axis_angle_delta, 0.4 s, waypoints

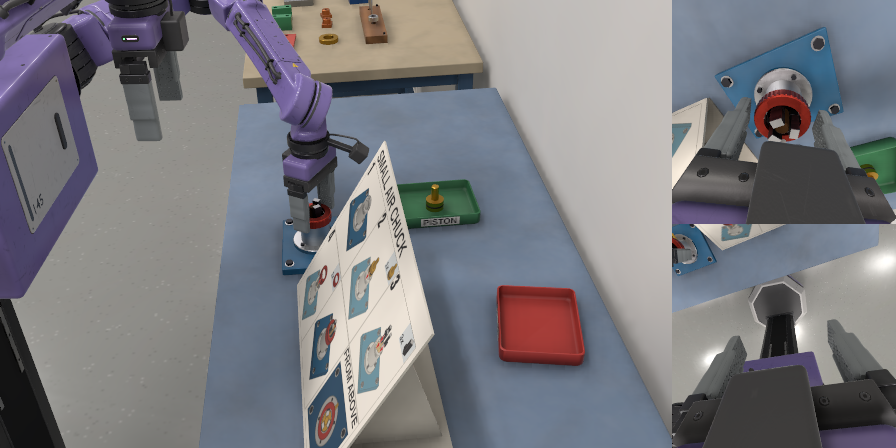R 343 -106 422, 0 0 -100, 0 -100 0, 94. L 479 186 74, 0 0 -100, 44 90 0, 72. Base. Camera 626 -940 835, -8 82 -57, 100 6 -5

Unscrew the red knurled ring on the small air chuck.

right position: 0.0 0.0 -0.1
left position: 0.0 -0.1 0.0; rotation: 0.32 0.07 0.94 0.6; gripper: 4.8
base: 0.0 0.0 0.0
